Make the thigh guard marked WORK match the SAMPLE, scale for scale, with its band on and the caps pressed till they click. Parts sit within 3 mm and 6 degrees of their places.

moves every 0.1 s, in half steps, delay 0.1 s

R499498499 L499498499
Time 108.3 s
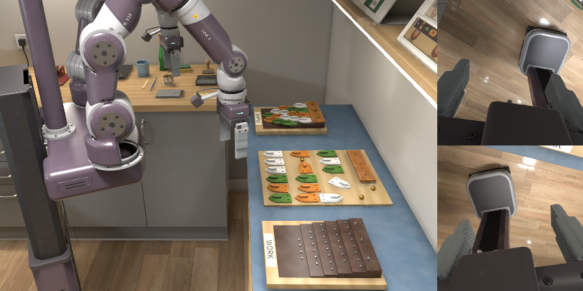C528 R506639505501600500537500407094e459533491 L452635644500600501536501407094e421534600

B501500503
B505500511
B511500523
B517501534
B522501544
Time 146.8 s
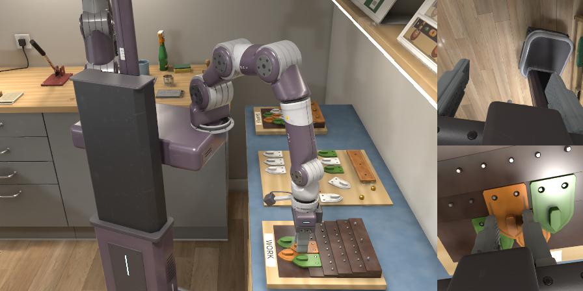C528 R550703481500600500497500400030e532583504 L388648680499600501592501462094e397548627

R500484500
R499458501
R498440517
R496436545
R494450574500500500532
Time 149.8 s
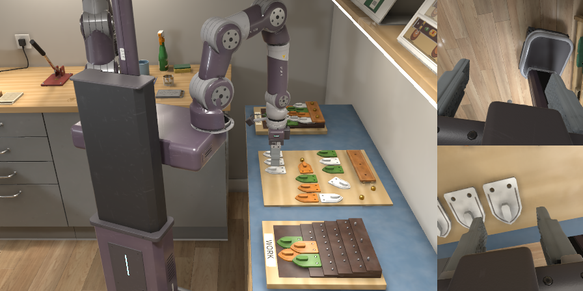C528 R543698588500600500494500400062e533572581 L388648680499600501592501462094e397548627

R499508501500498500468
R497516506500494500500e499518507 Le500498500
R496522507500494500500e495524506 Le500496500
R496524504500494500500e493526504 Le499496501
R497528500e497530503 Le500498503
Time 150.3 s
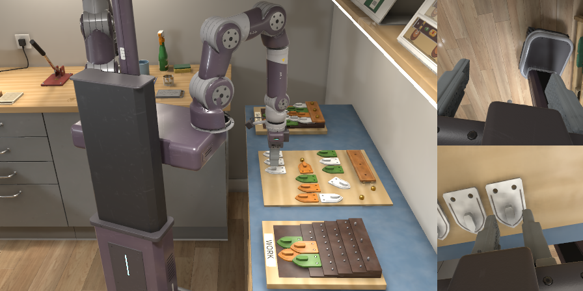C528 R543702589500600500497500400030e533575582 L388648680499600501592501462094e397548627

R499530499e499530501 Le500500503
R499524499e500522503
R499514499e497516500 Le500500497
hold
hold
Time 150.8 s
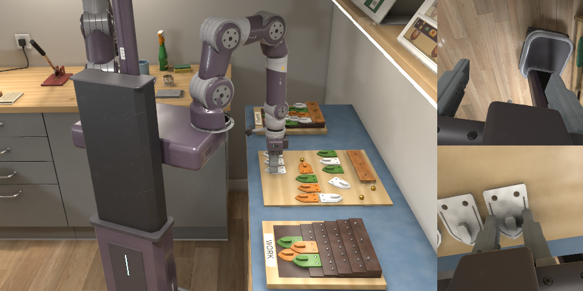C528 R543708590500600500498500400030e532582583 L388648680499600501592501461094e397548627

R500500497
R500500497500500500470
hold
Re493502496 Le500498500
hold
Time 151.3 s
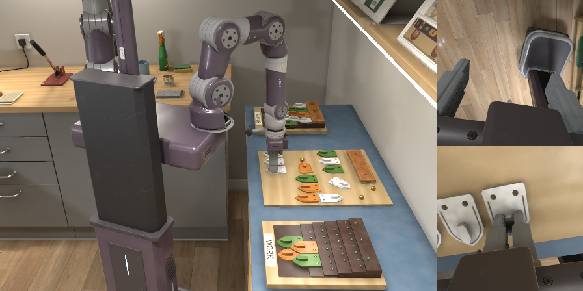C528 R543708589500600500498500400011e532583582 L388648680499600501592501461094e397548628

hold
hold
R500474500
R500444497
R501422484
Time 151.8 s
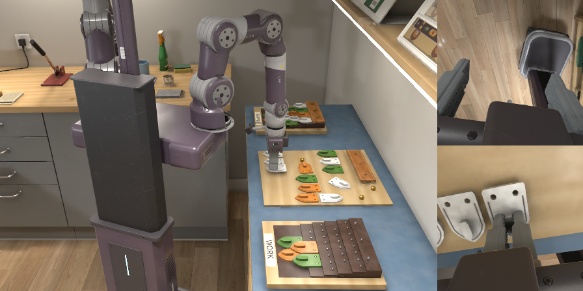C528 R543703589500600500498500400011e529578580 L388648680499600500592501461094e397548628

R502416466
R503440438
R505468412
R508488401e515482443 Le499500499
R508496401
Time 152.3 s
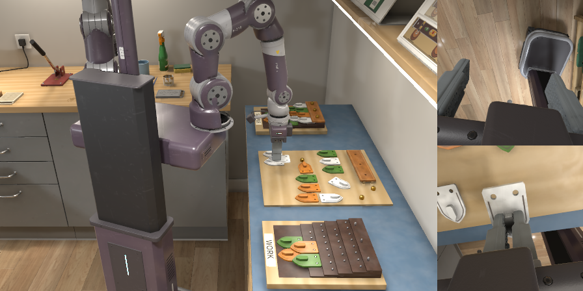C528 R544690575500600501499501400011e523567569 L388648680499600500592501461094e397548628

R506500402
R505500404499502499500
R505498404
R506498399
R506500396
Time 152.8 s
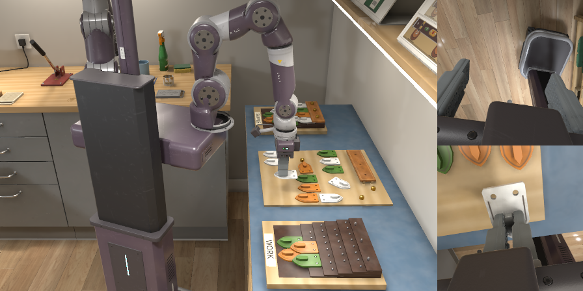C528 R546689546500600502498502400011e527566549 L388648680499600500592501462094e397548628

R508500395
R509500394
R508500392
R508498392
R508498392
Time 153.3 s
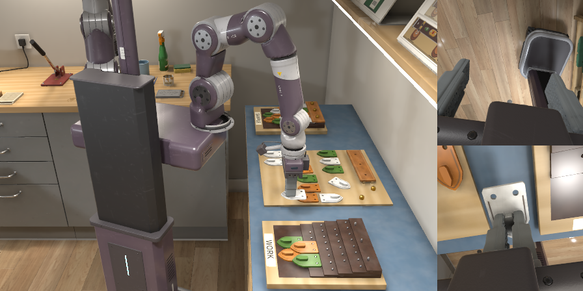C528 R548690518500600501498501400011e526568532 L388648680499600500592501461094e397548628

R509502394
R508508398
R506528418
R504544443
R502546472
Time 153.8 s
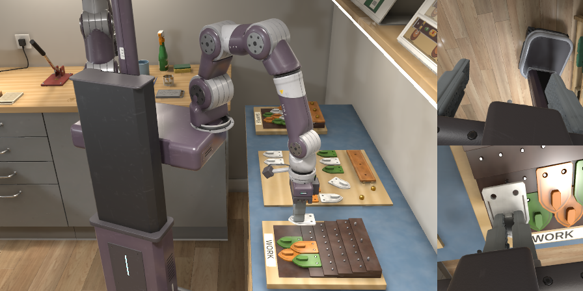C528 R550694496500600501497501400011e527574520 L388648680499600501592501462094e397548628

R500534492
R500518500
hold
hold
hold
R497504500500502500500
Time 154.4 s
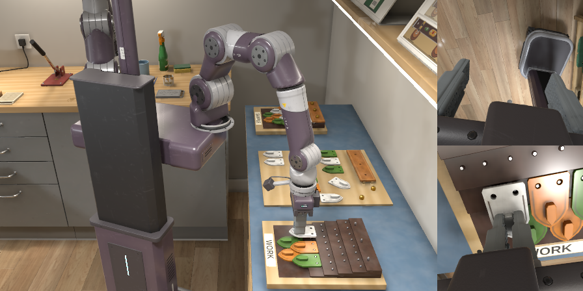C528 R550700494500600500497500400011e529580516 L388648680499600501592501461094e397548628

R496508502
R497510503
R499508501
R499508501
R499508501
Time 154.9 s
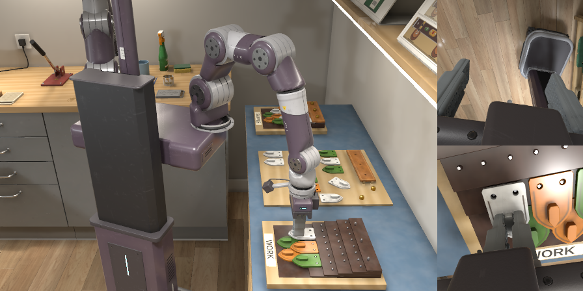C528 R550702494500600500497500400011e530582515 L388648680499600501592501461094e397548628

hold
hold
R500500500500500500519
hold
hold
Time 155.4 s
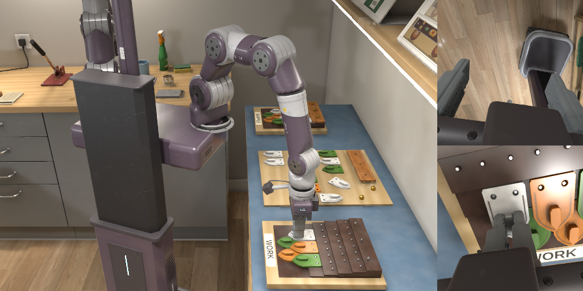C528 R550703494500600500497500400027e530583515 L388648680499600501592501462094e397548628

hold
R500494500
R500470500
R499444507
R496436534
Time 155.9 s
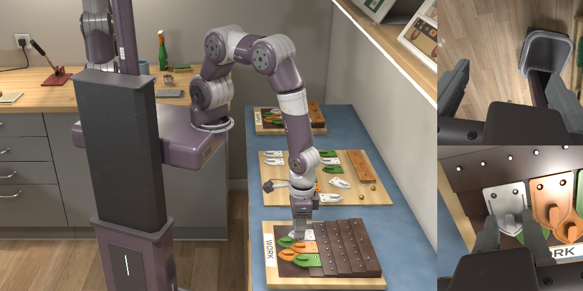C528 R550701494500600500497500400030e529581516 L388648680499600501592501462094e397548628

R494442565500500500532
R493464589
R494486604
R494498609
R492500608
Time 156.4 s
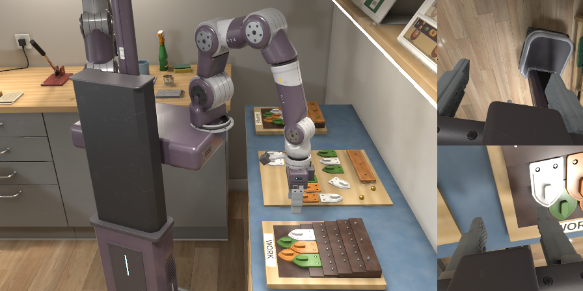C528 R549689512500600499497499400062e526569529 L388648680499600501592501462094e397548628

R492500608
R492500608
R492500608
R492498605503498500500
R494498604e497498565
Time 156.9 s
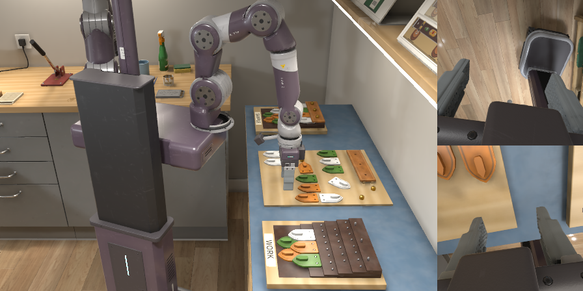C528 R547690541500600499496499400062e528566547 L388648680499600501592501462094e397548628

R492500602e495502564
R492500599e497502562
R492500599e497502562
R495500602e491506563 Le500498500
R494500606
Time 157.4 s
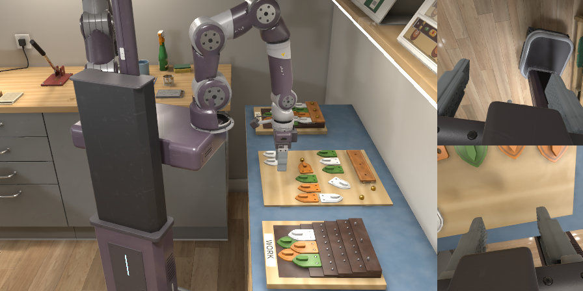C528 R546690568501600499497499400062e527565564 L388648680499600501592501461094e397548627

R492500608
R492500608
R495500608
R495500608
R494508606501498501500
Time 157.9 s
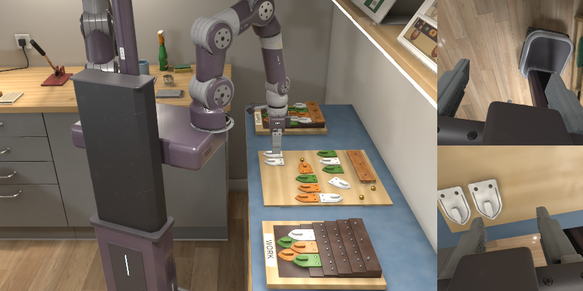C528 R544690597501600499497499400062e524568582 L388648680499600501592501461094e397548627

R495518599
R495534564
R497546527
R499532504
hold
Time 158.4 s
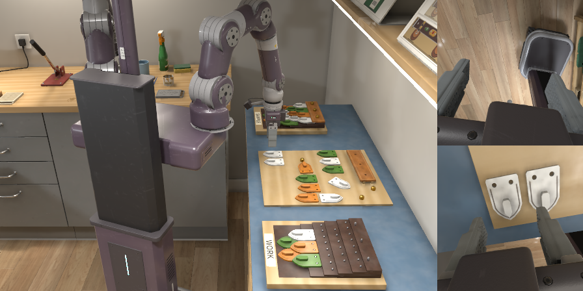C528 R543697617500600498498498400062e524576596 L388649680499600500592501461094e397548627

R500500497503500500500
hold
hold
R499518504500500500468
R497536506
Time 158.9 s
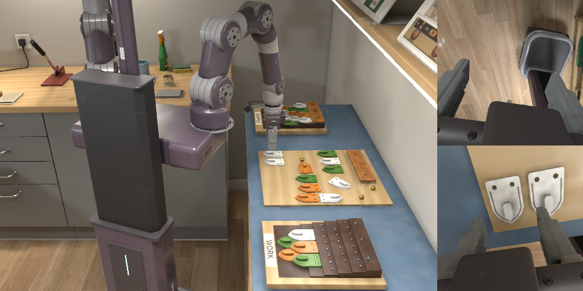C528 R543698617500600500498500400062e525577596 L388648680499600501592501462094e397548627

R499540501
R500532497
R500522497
R497514497
R499506499
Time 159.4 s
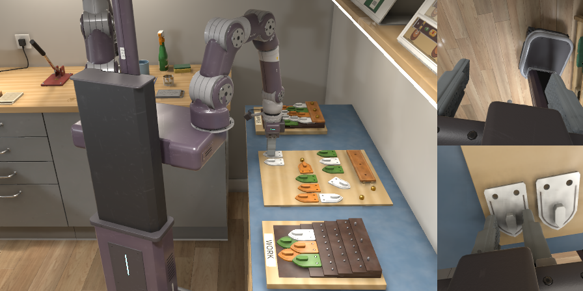C528 R543707618500600499498499400030e527585600 L388648680499600501592501461094e397548627

hold
R501500499501500499470
hold
hold
hold
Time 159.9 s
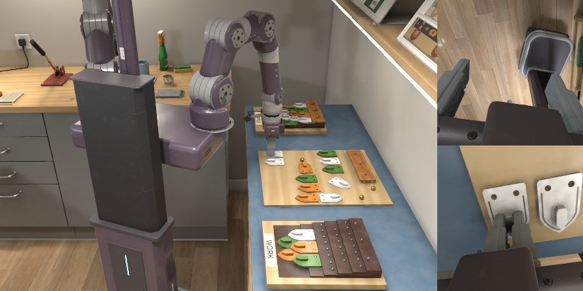C528 R543708618500600500498500400011e527585600 L388648680499600501592501462094e397548627

hold
hold
R499470499
R500440494
R502420477
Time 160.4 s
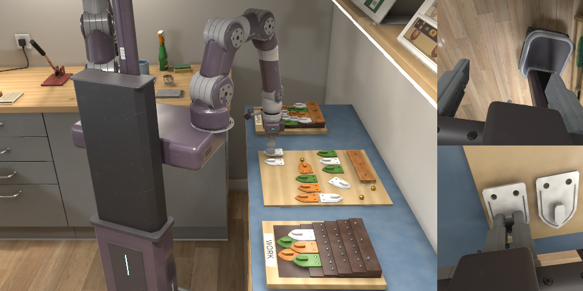C528 R543704618501600500498500400011e527583599 L388648680499600500592501461094e397548627

R503416456499500501500
R506440426
R508474401
R510492389
R512496388
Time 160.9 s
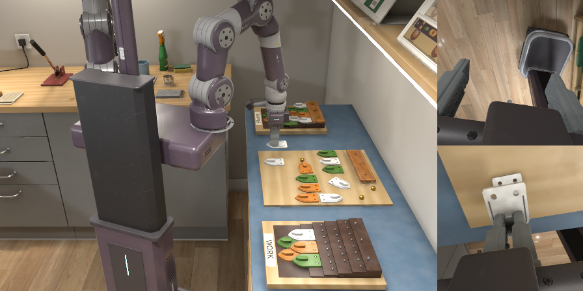C528 R545690601500600501498501400011e524569585 L388648680499600500592501462094e397548627

R510498386
R509500385
R507500387e506498432 Le500498500
R509498388
R510498389
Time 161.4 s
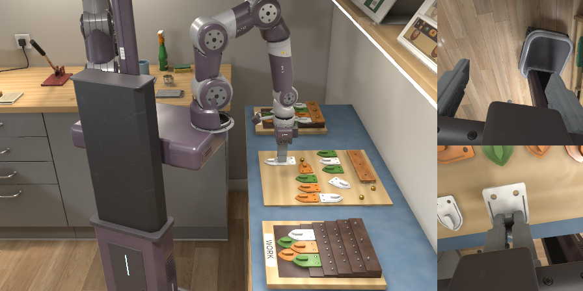C528 R548690571500600501498501400011e527566567 L388648680499600500592501461094e397548628

R509498391497502500500
R512498391
R512500388
R510500386
R510498386497500500500
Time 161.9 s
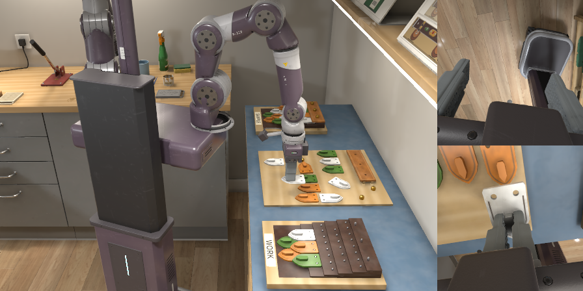C528 R551690542500600501497501400011e529566548 L388648680499600500592501461094e397548628

R510498386
R512500388
R512500388
R512500388
R510500386
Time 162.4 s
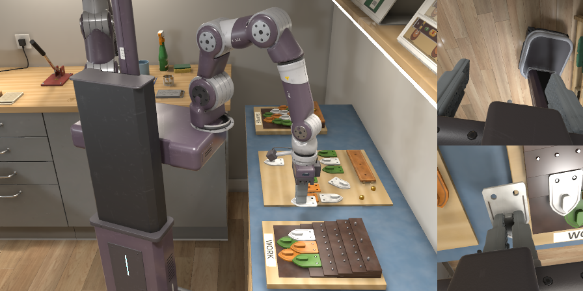C528 R555690509500600501497501400011e529571527 L388648680499600500592501461094e397548628

R510500386
R512500388
R512504391
R509520405
R507536425
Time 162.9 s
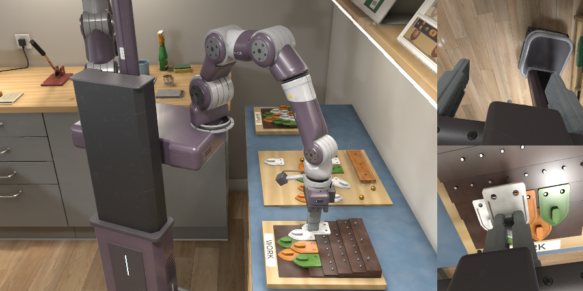C528 R558692480500600501497501400011e530579512 L388648680499600501592501461094e397548628

R504540457499500499500
R500534486
R500520500
hold
R499498501
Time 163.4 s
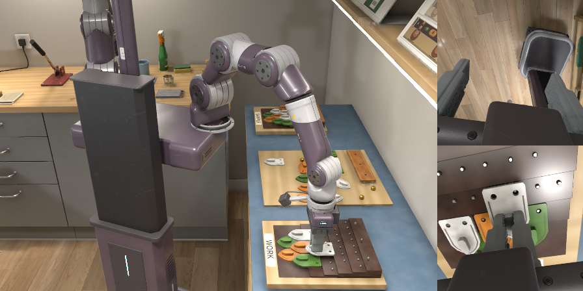C528 R558699475500600500497500400011e531586507 L388648680499600501592501462094e397548628

hold
hold
hold
R499504501500502500500
R496508502
R496510502
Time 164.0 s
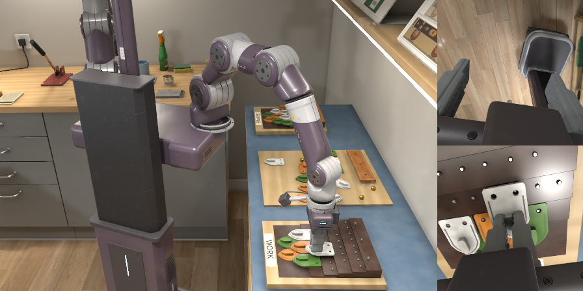C528 R558700475500600500497500400011e531587507 L388648680499600501592501461094e397548628

R497508500
R499508501
R499508501
hold
hold
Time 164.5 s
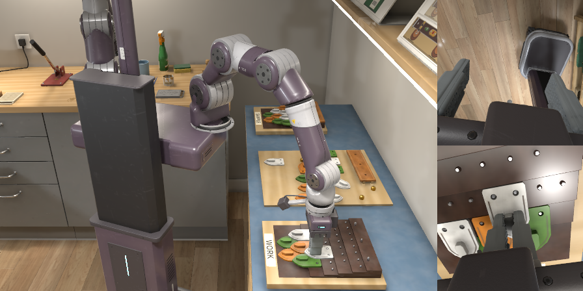C528 R558702475500600500497500400011e532589506 L388648680499600501592501461094e397548628

hold
R499500501
R499498501500500500519
hold
hold
hold
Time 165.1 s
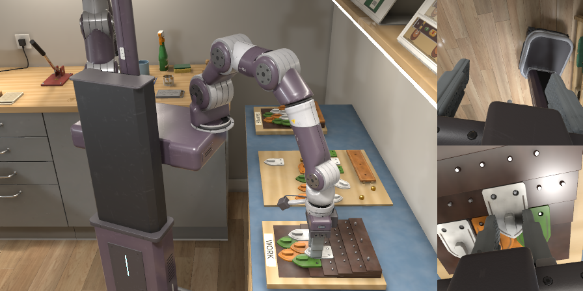C528 R558702475500600500497500400030e532588506 L388648680499600501592501461094e397548628

R499494501
R499470501
R497444509
R494440541
R491452577501500501532
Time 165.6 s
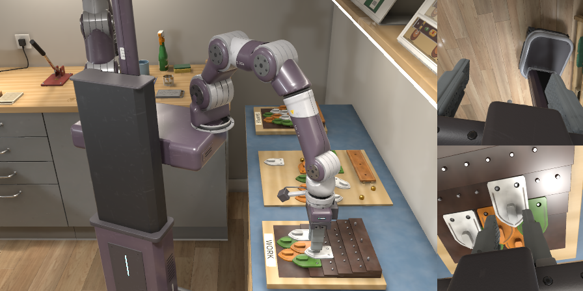C528 R558694476501600499496499400030e530584508 L388648679499600501592501462094e397548628

R489472599
R488488609
R487498611
R487500611e494480562 Le499500501
R485498609e494484565
